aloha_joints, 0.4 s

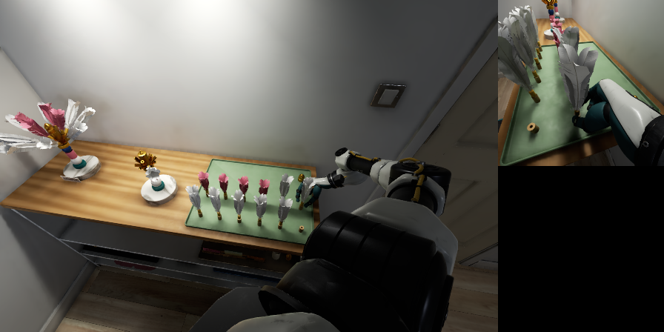R joints -25 68 56 144 -59 -60, 226 -558 848, -1 56 -83, 100 2 0, 11, tips 15 29 125, 15 65 126, 6 43 74, -10 41 66, -21 39 60. Torso joints 447. Base. Head -46 46. Camera 46 -65 1551, 49 -50 -72, -72 -70 0
[-0.433, 1.185, 0.981, 2.514, -1.027, -1.046, 0.11, 0.015, 0.029, 0.125, 0.015, 0.065, 0.126, 0.006, 0.043, 0.074, -0.010, 0.041, 0.066, -0.021, 0.039, 0.060, 0.447, 0.000, 0.000, 0.000, -0.798, 0.799]

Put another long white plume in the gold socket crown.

[-0.432, 1.180, 0.984, 2.510, -1.024, -1.044, 0.10, 0.014, 0.029, 0.124, 0.015, 0.065, 0.125, 0.006, 0.043, 0.074, -0.010, 0.041, 0.066, -0.021, 0.039, 0.060, 0.447, 0.000, 0.000, 0.001, -0.796, 0.799]
